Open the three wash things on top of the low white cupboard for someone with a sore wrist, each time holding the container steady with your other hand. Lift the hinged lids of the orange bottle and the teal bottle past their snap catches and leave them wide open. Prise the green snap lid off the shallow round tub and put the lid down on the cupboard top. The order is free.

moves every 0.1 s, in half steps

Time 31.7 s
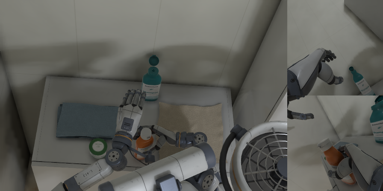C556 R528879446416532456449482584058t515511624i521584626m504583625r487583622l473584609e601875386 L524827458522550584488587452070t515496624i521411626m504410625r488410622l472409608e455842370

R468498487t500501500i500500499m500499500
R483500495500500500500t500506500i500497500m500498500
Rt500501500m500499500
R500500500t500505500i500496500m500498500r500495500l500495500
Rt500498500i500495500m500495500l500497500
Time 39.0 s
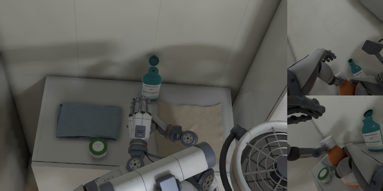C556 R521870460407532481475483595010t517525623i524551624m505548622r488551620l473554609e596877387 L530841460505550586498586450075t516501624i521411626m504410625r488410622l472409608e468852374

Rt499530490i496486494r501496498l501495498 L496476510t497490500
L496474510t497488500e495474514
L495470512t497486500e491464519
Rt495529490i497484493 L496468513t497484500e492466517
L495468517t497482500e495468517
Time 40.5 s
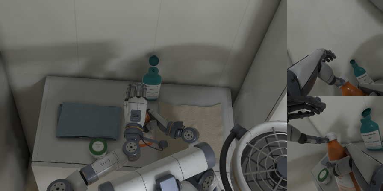C556 R521869463407531480475488596007t535530621i520558626m505545621r488549620l473551608e597877390 L526837472506554584498584446080t518506624i521411626m504410625r488410622l472409608e466839380

Lt492462496
Lt492462496
Lt492461496
Lt492461496
Lt491460495
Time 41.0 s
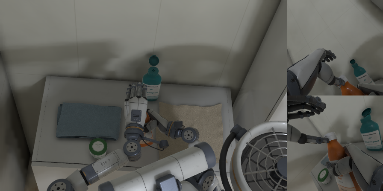C556 R521869462407531480475488596007t535530621i520558626m505545621r488549620l473551608e598877390 L527837471506554584498584446079t516505624i521411626m504410625r488410622l472409608e466840380

Lt492459495
Lt492458495
hold
Lt492457495
hold
Lt492456494
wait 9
Lt492456494
hold
hold
hold
hold
hold
hold
Lt493457494
hold
Lt494457494
hold
hold
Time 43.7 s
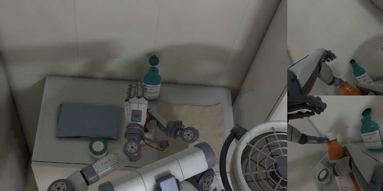C556 R521869463407531480475488596007t535530621i520558626m505545621r488549620l473551608e598877390 L527837471506555584499584445078t514504624i521411626m504410625r488410622l472409608e466840380

Lt494457494
hold
hold
Lt495457494
hold
hold
hold
hold
hold
Lt496458495
hold
hold
hold
hold
hold
hold
hold
hold
hold
Lt496457495
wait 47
L491490497
L495496476
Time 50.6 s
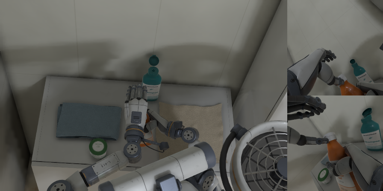C556 R521869462407532479474487596007t533530621i521558626m505545621r488549620l473551608e598877390 L527837469505554584498584446075t515501624i521411626m504410625r488410622l472409608e466840380

L500502465
L503504459t497462495e488516483
L504504455t497467495
Rt495526490r500499500 L507502452t498472495
L508500456t499477496
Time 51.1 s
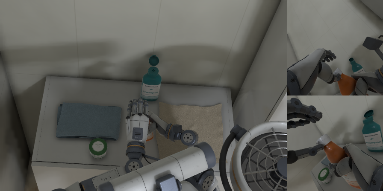C556 R521869460407532481474483595003t523532621i522556625m505546621r488549620l472552609e597877388 L528841458504551586498586449059t511484624i521411626m504410625r488410622l472409608e463846375

L507500463t500482497
Rt502524491r500499500l501497499 L502508477t502505502
Rt504524490 Lt503524504
Lt503526503
Rt505525490r500499500l500497499 Lt502519501
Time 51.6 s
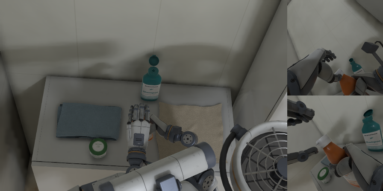C556 R521871460407532482475482595003t523532621i522554625m505546621r488547620l471553609e596877386 L529841453504550587498587450064t514490625i521411626m504410625r488410622l472409608e463848373

hold
Lt501506500i500497500m500498500r500498500l500498499
Rt504525490r500499500l499498500 L499504499
L496506499t501500500i500499500m500501500r500501500l501500500
Lt500493500i500504500m500503500r500501500l500499500
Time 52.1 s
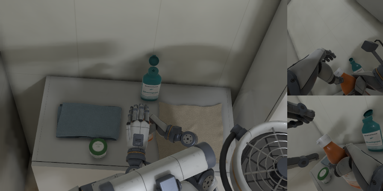C556 R521871460407532482475482595003t526532621i522553625m505546621r488546620l470551609e596877386 L528842453504550587498587450072t515497625i521409626m504410625r488409622l473409609e463849373

Rt504525490r500499500l499498500 Lt500498500i500502500m500502500
Lt500492500i500504500m500503500
Lt500503500i500499500m500499500
Li500499500m500499500
hold
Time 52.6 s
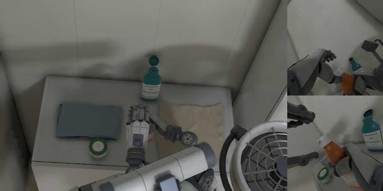C556 R521871460407532482475482595003t527532621i522553625m505546621r488545620l470551610e596877386 L528842453504550587498587450068t515494625i521411626m504411625r488410622l473409609e462849373

Rt504525490
hold
hold
L499498504
Rl501500499 L496496507
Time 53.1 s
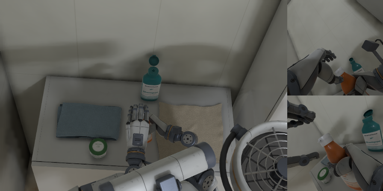C556 R521871460407532482475482595003t530532621i522553625m505546621r488545620l470550609e596877386 L528842454504550587498587450070t515496625i521411626m504411625r488410622l473409609e462849373

L496494510
L496494510
Rr500501500l501498500 L497494509e496488504
L496494507
L496496507
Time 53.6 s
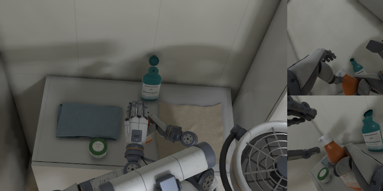C556 R521871460407532482475482595003t530532621i522553625m505546621r488546620l471550609e596877386 L527840456504550587498587450070t515496625i521411626m504411625r488410622l473409609e462846374

Rr500499500l501500500 L497498509
L497500509
L497500509
Rl501499499 L497500509
Rr500501500 L499500507
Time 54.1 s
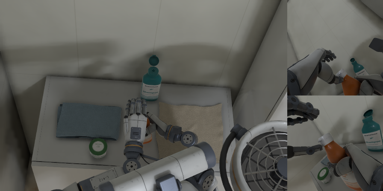C556 R521871460407532482475482595003t530532621i522553625m505546621r488545620l471550609e596877386 L526840458504550587498587450070t515496625i521411626m504411625r488410622l473409609e462846374

L499500507
Rl502498499 L499500507
Rr500499500 L497500506
L496500507
L497502506
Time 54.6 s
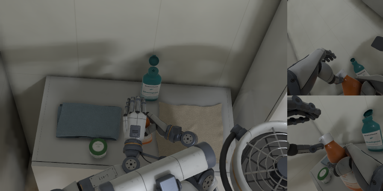C556 R521871460407532482475482595003t531532621i522553625m505546621r488545620l472549608e596877386 L526840460504550587498587450071t516496625i521411626m504411625r488410622l473409609e462846374

Rr500501500 L499502504t499499499
L500500500
hold
Rr500499500 Lt498499500
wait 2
Rt500524491r500501500
hold
L503498500
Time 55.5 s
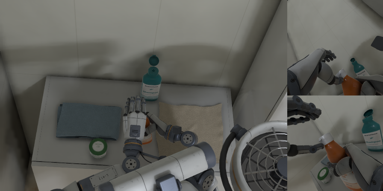C556 R520871460407532482475482595003t531532621i522553625m505546621r488545620l472549608e596877387 L526840460504550587498587450070t515496624i521411626m504411625r488410622l473409609e462846374

Rr500499500 L504494501
L504492501t498498501
R500500500 L501490501
Rr500501500 L500490503
L500490503t500497500
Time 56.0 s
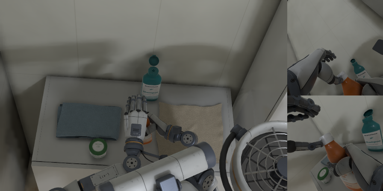C556 R521871460407532482475482595003t531532621i522553625m505546621r488545620l472549608e596877387 L526839461504550586498587450071t513497625i521411626m504411625r488410622l473409609e463845375

L497490503t501496500
Rr500499500 L497490503t501495500
L496488504t501494500
L496488504t500492500
R500500500r500501500l500501501 L500500500
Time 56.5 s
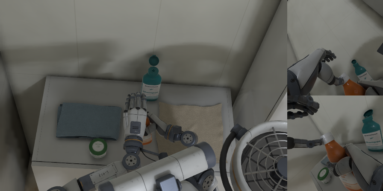C556 R521870460407532482475482595003t533532620i522553625m505546621r488545620l473548608e596877387 L526836462504550587498587450074t515500624i521411626m504411625r488410622l473409609e463844376

Lt500490501
Lt500491500
Rr500499500 L500502500t500493500
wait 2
Rt497524491r500501501
L501504499t499496501
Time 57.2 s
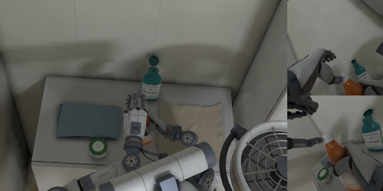C556 R521871460407532481475483595003t533532620i522553625m505546621r488545620l473549609e596877387 L526837461504550587498587450068t515494624i521411626m504411625r488410622l473409609e463844376

L505506494
L507508496
Rr500502500 L506512500t500497500
L503512506t500498500
Rr500500499 L499510510t501500500
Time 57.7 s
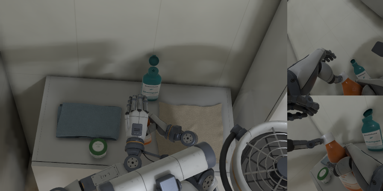C556 R521871461407532481475483595003t532532620i522553625m505546621r488547621l473549609e596877387 L527838461504550587498587450066t514492625i521411626m504411625r488410622l473409609e464845375

Rr501497499 L498506511t501501500
L496504513t501501500
L495504514t501500500
R500496497 L495502514
L495502514
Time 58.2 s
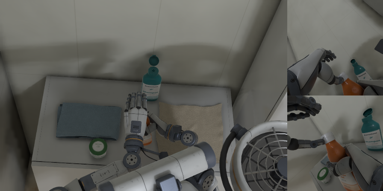C556 R521871461407532481475484595003t534532620i521554625m505546621r489544620l473549609e596877387 L526838463505550586498586450072t516498624i521411626m504411625r488410622l473409609e464845376

L495502514t499497500
R500498500500500500500t495523492 L500500497500500500500t499496500
Lt498495500
Lt498494501
hold
Lt498493501
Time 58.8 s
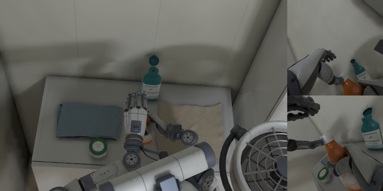C556 R521871461407532480475485596003t532532620i522553625m505546621r489544620l473549609e596877388 L526838463505551586498586449072t515498625i521411626m504411625r488410622l473409609e464845376

Lt498493500
L500502503t498492500
L499500507
R500500497 L498498511
L495494514t499492500
L493492516
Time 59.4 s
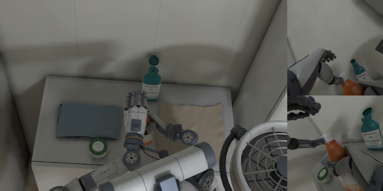C556 R521871461407532480475485596003t534532620i521553625m505546621r489544620l473549609e597877388 L526838465505551586498586449073t515499624i521411626m504411625r488410622l473409609e464845376

L491488516
L491486516t498488501
L491482516t498487501
Rt492523493 L491480516t497484501
L489478515t497481501e495476509
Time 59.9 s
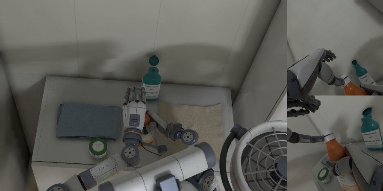C556 R521871461407532480475486596002t536532620i521553625m505546621r489544620l473549609e597877388 L525834468505551586498586449074t515500624i521411626m504411625r488410622l473409609e464842378

L489484515t498483500e492470509
Rt499525491i498481492r499500500 L495486512t501502500e493472507
L496484507t501509500e495476506
L496486507t501510500e496482504
Rt501524491i500482493r500502501 L495488506e497486503
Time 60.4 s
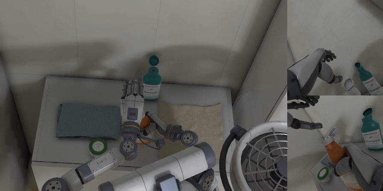C556 R521871461407532481475484595003t528532621i519554625m505545621r488545620l472550609e596877387 L523830471505550586498586450067t514493625i521411626m504411625r488410622l473409609e462835380

R500498500501500499500 Le499492501
Rt502524490i498480491 L499498501
Ri492476488l499497499
hold
Rt501521493i497482492m500501500r500499499 L500498497500500497500t501502500i500499500m500499500r500499500l500498499
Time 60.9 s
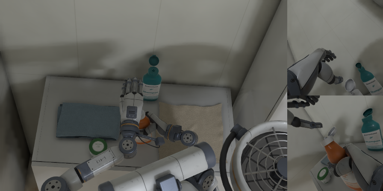C556 R521871461407532481475483595002t530532620i521552624m505545621r488546621l472550609e596877387 L522829471505550586498586450069t514495625i521411626m504411625r488410622l473409609e462834380

Rt501517495i499487495m499502500r500500499 L497488492497498492500e493486499
Rt500515496i500489496m499502501l500501500 L491478483494498483500t500503500i500498500m500497500r500498500l500497499e486472498
Rt499513497i500490496m500502501l501501500 L484478477491496478500t500502500m500498500e483482492
R500500497500498500500t498512497i500490496m500502501l500501500 L476484473489494474500t500503500i500497500m500497500r500497500l499495498e483500486
R501502490500492503500t498511498i499490497 L471496470488492469500e481510482
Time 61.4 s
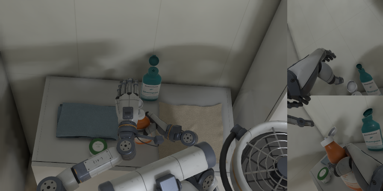C556 R521871460407532481474483595005t528531621i520553625m505548622r488546620l472551609e596877387 L519825467511554583513582445075t515498625i521408626m504408625r488407622l473407608e459831378

R502504480502486507500l500499500 L463508466487490466500t500503500i500496500m500497500r500497500l500497499
R505508469503480511500i500490497l500499500 L459522465487488466500
R507512460503476514500 L456534465486486468500t500503500i500497500m500496500r500497500l499495498
R511518456503476514500t499512497l499500500 L453548465486486468500
R514524458503478514500e504496490 L453558465488486469500t500504500i500497500m500496500r500496500l500497499e481544453
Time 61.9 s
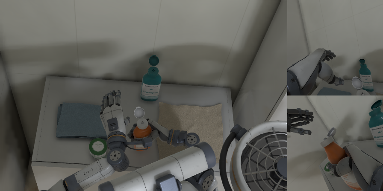C556 R522874451409523465460477589007t527530622i521555626m504549622r488546620l471551610e595877385 L508832457519559578543566439084t515503625i521403626m504403625r488403622l472402606e454840370

R513526468503482511500t499511498m500501501l499500500e506496497 L451566465488486469500m500498500e481544447
R512526478502488507500e503498500 L451574465486486468500t500503500i500497500m500497500r500496500l500498499e484546441
R507524490500494503500e501500501 L449580466487484466500r500498500e489548435
R503520497e504498504 L451584468487484466500t500503500i500497500m500497500r500497500l500496498e492546432
R500512500e504498504 L454590468488484469500e496540431
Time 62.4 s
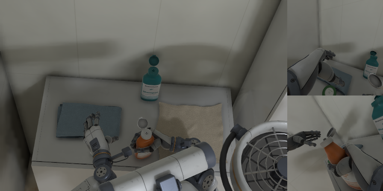C556 R525880446412518457453473584008t526529622i521555626m504550623r488546620l470551610e596877384 L495852447527561574569542441093t515507624i521399626m504399625r487399622l472400605e450853353

Re504498501 L454594468488486469500t500503499i500498499m500497500r500497500l500497498e499536431
L456594470488486469500e502532433
Rl499500500 L461594472487484466500t500503499i500496499m500497500r500497500l499498499e505528439
L468586476489486471500e507522449
L474580478489488474500i500494498m500497500r500498500l499496498e507518457
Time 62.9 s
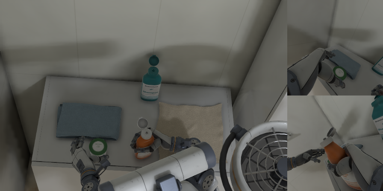C556 R525880446412518457453473584008t527530622i521555626m504550623r488546620l470552610e597877384 L485878439535560572585513448096t515511623i521398625m504395625r487394622l472397603e451861336

Rl499500500 L480562484492492479500e506512470
L488542489494494486500m500499500e505508480
L494522495e503504491
L499506499500498497500
hold
